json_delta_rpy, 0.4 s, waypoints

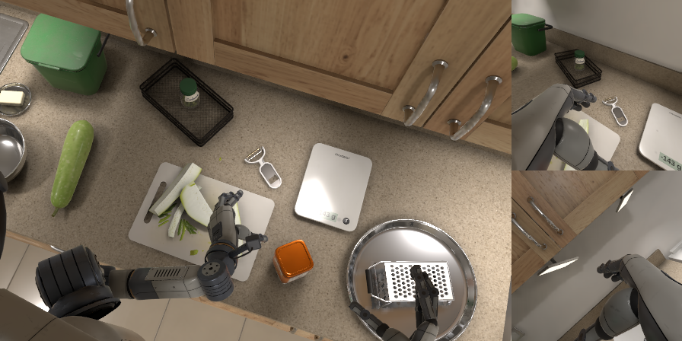R 498 -48 456, -1 99 -14, 99 3 13, 96, tips 15 -12 123, 21 106 124, 4 106 125, -13 107 122, -28 104 102. L 394 226 187, 67 4 -74, 6 -100 -1, 96, tips 15 12 123, 22 -106 124, 4 -106 125, -13 -107 122, -28 -104 102. Camera 231 -29 1281, 19 30 -93, 89 -46 4

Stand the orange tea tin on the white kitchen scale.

{"right": {"position": {"x": 0.1, "y": -0.1, "z": 0.2}}, "left": {"position": {"x": 3.0, "y": -109.6, "z": -31.3}, "rotation": {"roll": -0.6, "pitch": 0.8, "yaw": -11.3}, "thumb": {"thumb_x": 0.1, "thumb_y": 0.3, "thumb_z": -0.1}, "index": {"index_x": -0.1, "index_y": 0.0, "index_z": 0.0}, "middle": {"middle_x": 0.0, "middle_y": -0.2, "middle_z": 0.0}, "ring": {"ring_x": 0.1, "ring_y": 0.6, "ring_z": 0.1}, "little": {"little_x": 0.0, "little_y": 0.3, "little_z": 0.3}}}
